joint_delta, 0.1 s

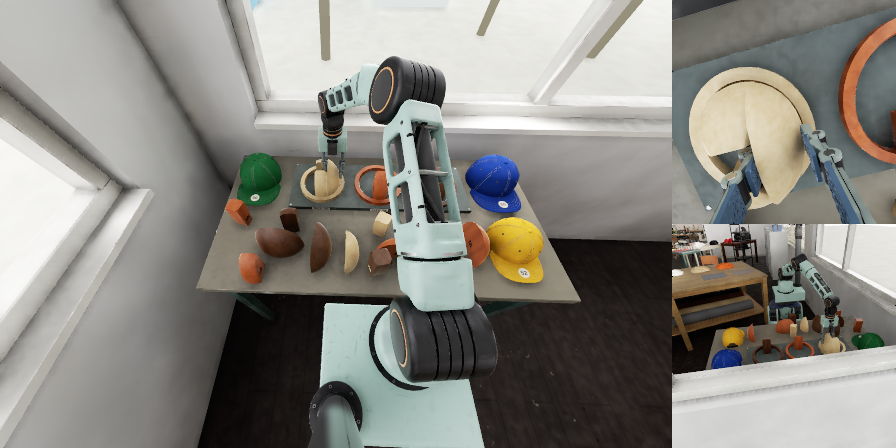R joints -5 60 20 67 -21 56 27, 633 171 88, -1 0 -100, 1 -100 0, 43. Torso joints 409. Base. Camera -11 138 730, 53 2 -85, 4 -100 0

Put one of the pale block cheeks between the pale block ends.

R499505498500499496500487 B500500500
